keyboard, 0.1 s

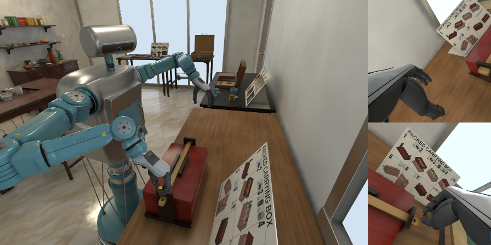R -86 462 434, 0 100 0, 87 0 -49, 6, tips 15 35 124, 22 55 126, 4 58 125. L 90 388 955, 0 100 0, -86 0 51, 68, tips 15 -5 124, 21 -88 125, 4 -88 126. Base. Camera 664, -1 47 88, 100 3 0

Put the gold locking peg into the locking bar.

R> f4 w1 x6
